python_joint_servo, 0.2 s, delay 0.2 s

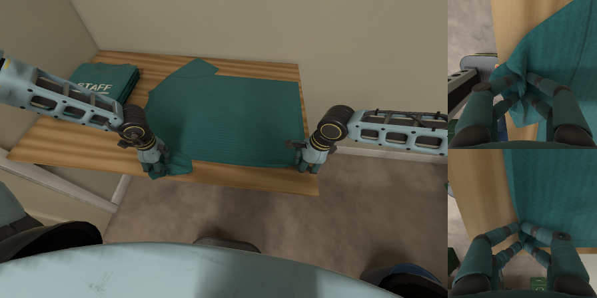R joints 100 49 -126 108 87 -61 57, 435 -220 813, 0 0 -100, 100 1 0, 0, tips 19 -10 128, 19 6 127, -19 9 127, -19 -8 127. L joints -51 136 16 124 -88 39 61, 367 268 815, 0 0 -100, 100 1 0, 7, tips 19 12 129, 19 -11 129, -19 -11 129, -19 11 129. Torso joints 678. Base. Head 8 58. Camera 122 10 1363, 52 7 -85, 14 -99 0
right.servo_j([1.749, 0.858, -2.206, 1.888, 1.526, -1.059, 0.992])
right.gripper.move(0.000)
right.move_thumb(0.019, -0.010, 0.128)
right.move_index(0.019, 0.006, 0.127)
right.move_middle(-0.019, 0.009, 0.127)
right.move_ring(-0.019, -0.008, 0.127)
left.servo_j([-0.896, 2.378, 0.275, 2.159, -1.538, 0.680, 1.069])
left.gripper.move(0.007)
left.move_thumb(0.019, 0.012, 0.129)
left.move_index(0.019, -0.011, 0.129)
left.move_middle(-0.019, -0.011, 0.129)
left.move_ring(-0.019, 0.011, 0.129)
torso.move(0.678)
base.move(0.000, 0.000, 0.000)
head.move(0.140, 1.012)

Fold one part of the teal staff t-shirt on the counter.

right.servo_j([1.747, 0.856, -2.205, 1.884, 1.529, -1.059, 0.990])
right.gripper.move(0.003)
right.move_thumb(0.019, -0.011, 0.130)
right.move_index(0.019, 0.008, 0.128)
right.move_middle(-0.019, 0.008, 0.129)
right.move_ring(-0.019, -0.008, 0.129)
left.servo_j([-0.901, 2.379, 0.276, 2.155, -1.536, 0.679, 1.067])
left.gripper.move(0.018)
left.move_thumb(0.019, 0.015, 0.131)
left.move_index(0.019, -0.013, 0.130)
left.move_middle(-0.019, -0.014, 0.130)
left.move_ring(-0.019, 0.014, 0.130)
head.move(0.142, 1.012)
